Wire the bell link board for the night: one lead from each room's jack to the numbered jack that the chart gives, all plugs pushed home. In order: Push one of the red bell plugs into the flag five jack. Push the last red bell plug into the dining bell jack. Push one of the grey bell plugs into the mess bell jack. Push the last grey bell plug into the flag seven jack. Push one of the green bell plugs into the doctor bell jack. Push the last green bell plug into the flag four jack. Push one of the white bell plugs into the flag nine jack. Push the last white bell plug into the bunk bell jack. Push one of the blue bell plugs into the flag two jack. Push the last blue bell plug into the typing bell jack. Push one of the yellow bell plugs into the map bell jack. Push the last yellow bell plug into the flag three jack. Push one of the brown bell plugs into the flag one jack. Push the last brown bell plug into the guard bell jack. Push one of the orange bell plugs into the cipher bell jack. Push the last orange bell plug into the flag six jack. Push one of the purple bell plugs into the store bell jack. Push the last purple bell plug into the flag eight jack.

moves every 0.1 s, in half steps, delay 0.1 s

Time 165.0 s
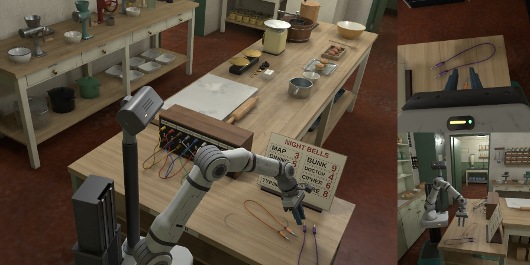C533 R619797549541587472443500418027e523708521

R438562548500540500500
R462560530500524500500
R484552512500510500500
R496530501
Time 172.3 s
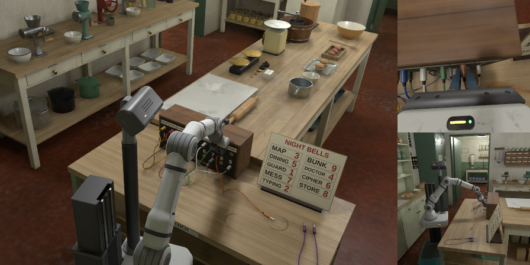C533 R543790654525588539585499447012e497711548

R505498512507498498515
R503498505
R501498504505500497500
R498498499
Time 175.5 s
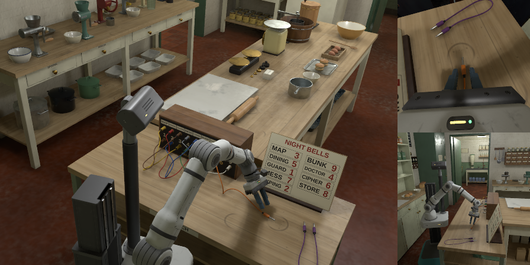C533 R592813587546577455430500429027e518721549

R504514499
R507528496
R508536494
R506536493
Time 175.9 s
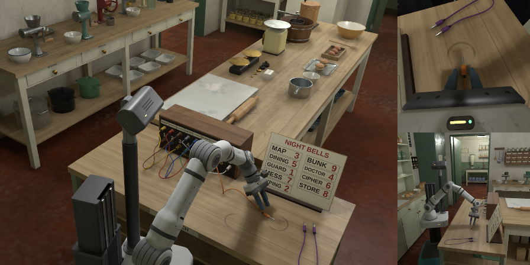C533 R593817586546577455430500428027e520722550

R504532495
R503528497
R501520498
R501514498
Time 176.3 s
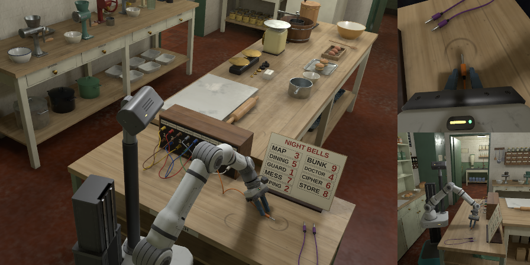C533 R594824585546577455430500428027e521725551

hold
hold
R500502500
R500500500500500500473
hold
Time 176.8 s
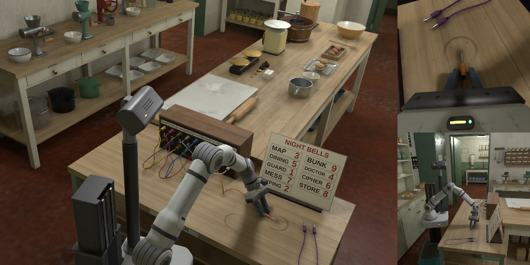C533 R594824585546577455430500428027e522725552

hold
hold
hold
hold
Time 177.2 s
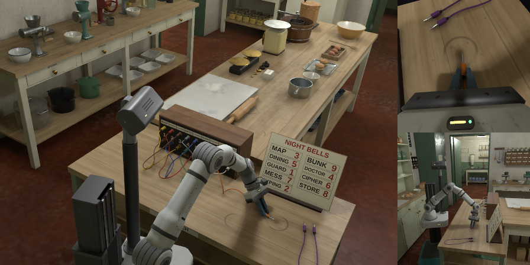C533 R594824586546577455430500428012e521725552

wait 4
R501500498
hold
hold
hold
R498480501500498500500
R493458504500494500500
R473448519500484500500
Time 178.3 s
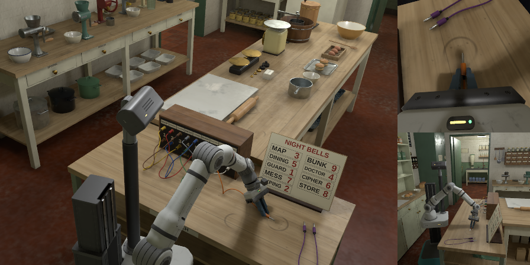C533 R594823585546577455431500428012e521724551

R452452536500472500500
R428452553500460500500
R414448564500450500500
R406448570500446500500
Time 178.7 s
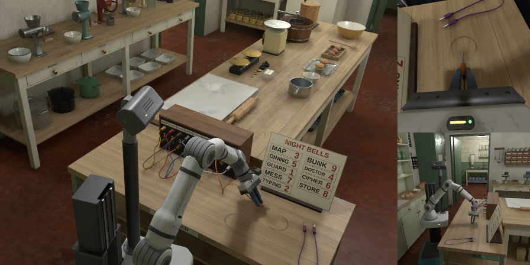C533 R582811594556576467450500414012e508713546

R406448570500446500500
R406448570501446502500
R406446570501444502500
R403446571500444500500
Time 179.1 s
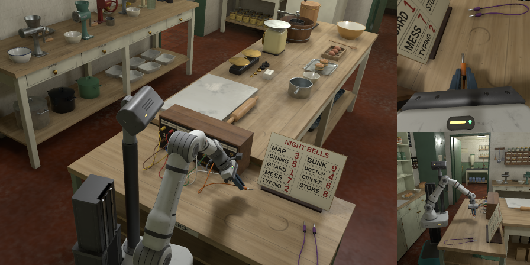C533 R562800609564577492487500401012e494705539

R403446573500444500500
R403448573499444502500
R403448571501442502500
R401450573502442501500
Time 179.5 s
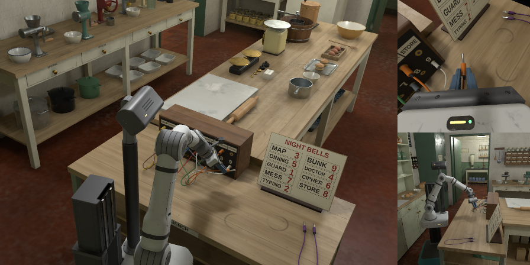C533 R542789624562577518528499404012e485700533

R400452574502444501500
R400460574499444502500
R401470573499442502500
R406496570502446501500
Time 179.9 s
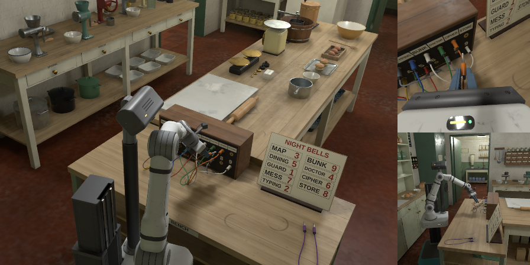C533 R520779639549577541564499424012e480699530

R416526565502452501500
R444554546501468502500
R475570528501482502500
R500578515
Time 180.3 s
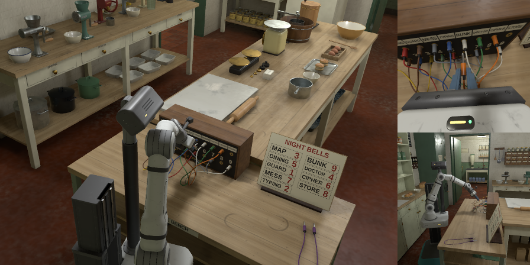C533 R505786651535576554584500445012e479702536

R514576508
R529560509
R539546510
R540538514
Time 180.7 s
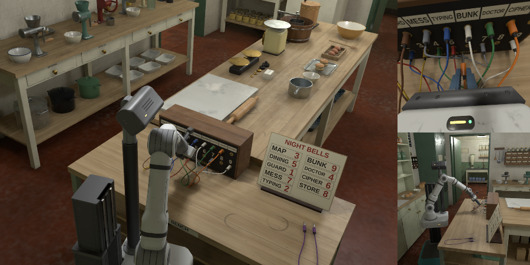C533 R509800653534577555585500447012e482706544

R534534519
R526528525
R520526525
R512516516
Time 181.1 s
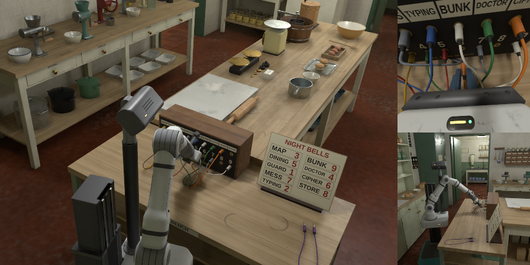C533 R516807658534577555585500447012e485710550

hold
hold
hold
hold
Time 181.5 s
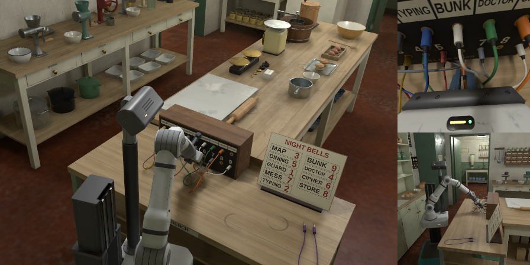C533 R517808659534576555585500447012e485711551

R503500505
R505502512498500499500
R507502517
R509500517
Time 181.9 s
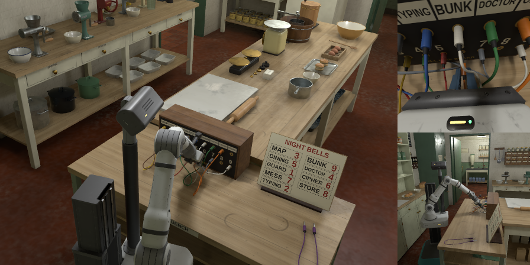C533 R517809661534577554585500447012e485712552

R511498518
R516500524
R516500524
R519500529
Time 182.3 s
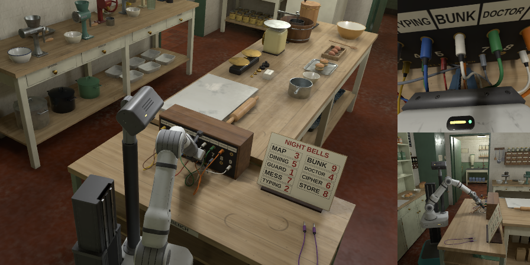C533 R519808664534577554585500447012e487714555

R518498530502500501500
R521500535
R515500525
hold
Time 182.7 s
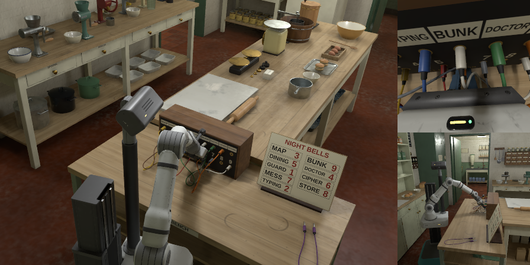C533 R521809667533578553585500447012e488717557

hold
R504500507502500499526
R499500498502500501500
R497500495
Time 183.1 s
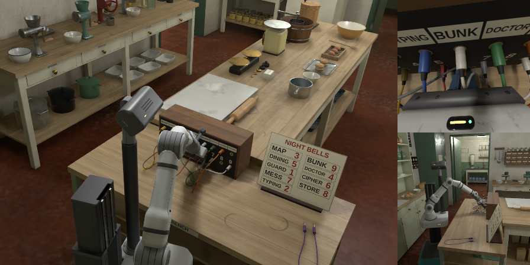C533 R521809667533578552585499447013e488716557

R497500495500500500500
hold
hold
hold
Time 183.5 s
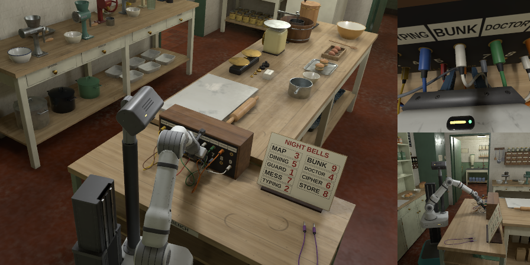C533 R521809666533578552585500447038e487716556

R493482489500500500489
R484464476
R476446461
R477440451
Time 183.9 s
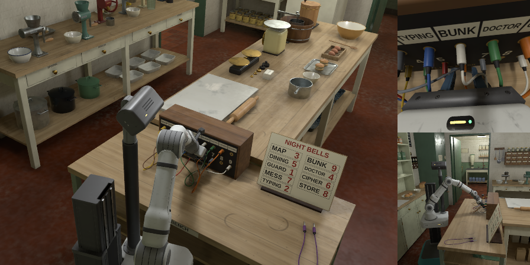C533 R519805664533578552585500447034e486713553

R501426442499498502500
R532418434499496502500
R564422432498494501500
R581434432496494501500
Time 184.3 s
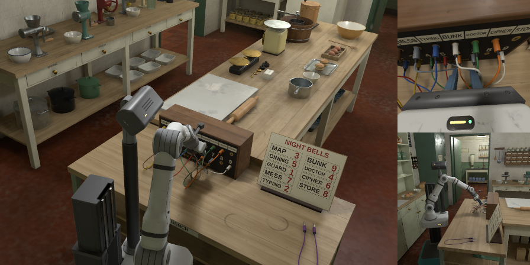C533 R521789651531579553586500449026e486702535

R595452428496494501500
R602470424498494501500
R607490423498494501500
R602508426496494501500
